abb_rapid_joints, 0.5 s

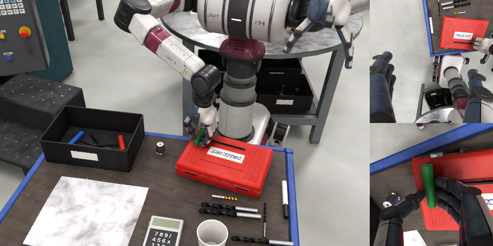R joints 105 11 63 95 -81 -69 -8, 489 -17 79, -1 -8 -100, 4 100 -8, 19, tips 0 -20 145, 23 16 147, 0 17 146, -23 18 146. L joints 146 46 66 89 124 105 -50, 490 292 455, 0 0 -100, 0 -100 0, 126, tips 0 76 145, 23 -74 147, 0 -74 147, -23 -74 147. Torso joints 213. Camera 1378 297 887, -72 -30 -62, -38 93 0
T_ROB_R: MoveAbsJ [105.5,10.5,63.1,94.7,-80.6,-69.1,-7.9], vmax, fine, tool0;
T_ROB_R: g_MoveTo 19.3;
T_ROB_R: Set_thumb [0.0,-20.4,145.0];
T_ROB_R: Set_index [23.0,15.5,146.7];
T_ROB_R: Set_middle [0.0,16.6,146.3];
T_ROB_R: Set_ring [-23.0,17.8,146.1];
T_ROB_L: MoveAbsJ [146.1,45.6,66.0,88.8,124.0,105.4,-49.7], vmax, fine, tool0;
T_ROB_L: g_MoveTo 126.1;
T_ROB_L: Set_thumb [0.0,75.7,144.9];
T_ROB_L: Set_index [23.0,-74.1,146.5];
T_ROB_L: Set_middle [0.0,-74.1,146.5];
T_ROB_L: Set_ring [-23.0,-74.1,146.5];
Set_torso [212.9];

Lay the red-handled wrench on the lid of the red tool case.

T_ROB_R: MoveAbsJ [107.3,10.9,63.8,95.4,-79.0,-70.1,-8.2], vmax, fine, tool0;
T_ROB_R: g_MoveTo 29.9;
T_ROB_R: Set_thumb [0.0,-24.7,145.0];
T_ROB_R: Set_index [23.0,23.4,146.8];
T_ROB_R: Set_middle [0.0,23.5,146.4];
T_ROB_R: Set_ring [-23.0,23.2,146.1];
T_ROB_L: MoveAbsJ [146.1,45.7,66.0,88.9,124.0,105.4,-49.7], vmax, fine, tool0;
